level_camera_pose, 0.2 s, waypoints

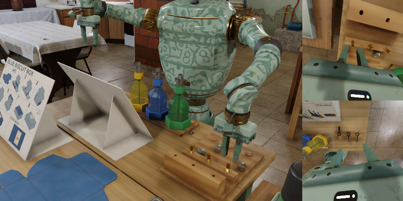R -295 283 1316, 0 100 -1, -85 0 52, 62. L 246 494 683, -1 100 0, -72 0 69, 26. Base. Camera 590, 0 42 91, 100 -1 0
R426571579500600499415500552062 L562623421499600500428500569026 B500500500

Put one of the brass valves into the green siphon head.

L561625421
